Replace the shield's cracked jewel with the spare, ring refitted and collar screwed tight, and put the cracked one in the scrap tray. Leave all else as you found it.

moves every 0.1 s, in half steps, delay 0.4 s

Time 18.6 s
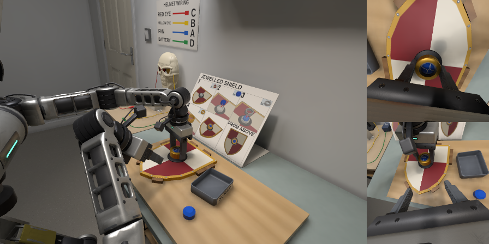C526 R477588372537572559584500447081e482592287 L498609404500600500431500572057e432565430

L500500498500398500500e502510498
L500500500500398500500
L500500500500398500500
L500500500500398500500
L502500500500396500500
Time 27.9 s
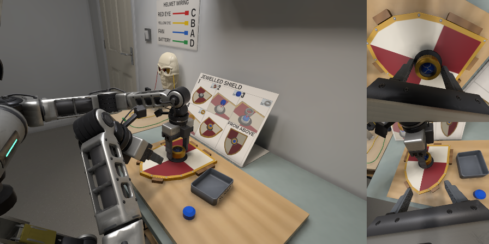C526 R477588372537572559584500447081e482591287 L498608404500600500584500554070e432569429

L500500500500602500500
L500498500500602500500
L500498500500602500500
L500500500500602500500
L500502500498602500500
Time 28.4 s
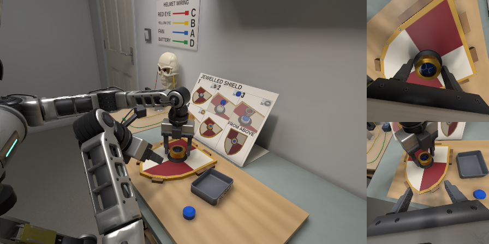C526 R477588372537572559584500447081e482591287 L498609404500600500595500470070e432568429

L500500500498602500500
L500500500500602500500
L500500500500602500500
L500500500500602500500
L502500500500602498500
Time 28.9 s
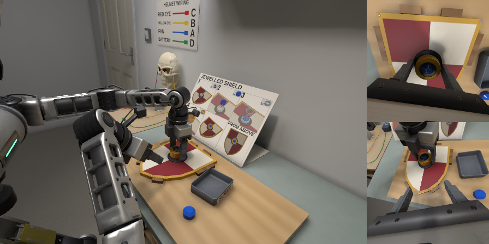C526 R477588372537572559584500447081e482591287 L498608404500600500529500404070e432566430

L500500500500604498500
L500498500500602500500
L500498500500602500500
L500500500500602500500
L500502500500602500500
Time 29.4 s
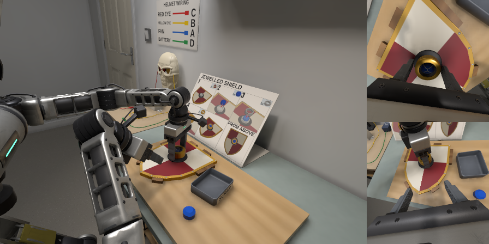C526 R477588372537572559584500447081e482591287 L498608404500600500436500423070e432566430

L500500500500602500500
L500500500500602500500
L500500500500602500500
L500500500500602500500
L500500500500602500500
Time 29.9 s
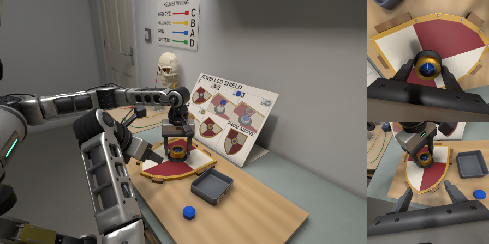C526 R477588372537572559584500447081e482591287 L498608404500600500402500519070e431565430

L500500502500602500500
L500500500500602500500
L500500500502596500460
L500500500502558500460
L500500500500516500460
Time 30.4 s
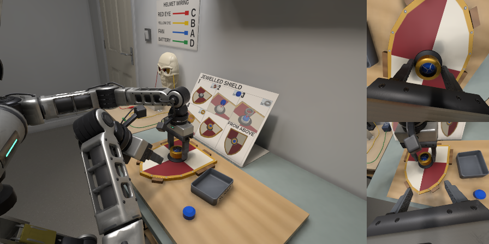C526 R477588372537572559584500447081e482591287 L498608404500600500452500588070e431564430

L500500500500500500490
L500500500500498500490
L500500500500498500490
hold
L500500500500500500500
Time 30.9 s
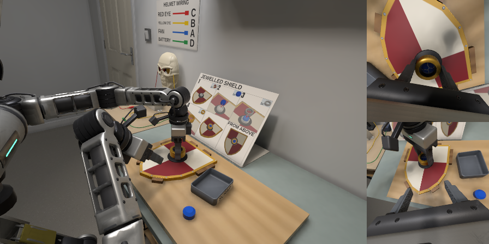C526 R477588372537572559584500447081e482591287 L498608404500600500495500600057e431564430

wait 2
L500500500500456500500
L500500500500412500500
L500500500500398500500e502510498
L500500500500396500500
R500500500 L500500500500394500500
